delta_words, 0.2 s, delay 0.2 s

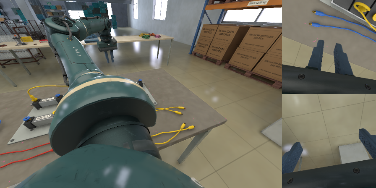R 461 151 -406, 31 94 13, -38 0 92, 110. L -215 235 659, -2 100 2, -85 -1 -53, 21. Base. Head 68 39. Camera 418, 0 63 78, 100 0 0

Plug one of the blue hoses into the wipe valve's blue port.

R right 0 L right 8 down 6 away 12 tipaway 4 cw 17 tipleft 2 B500500500 E499500
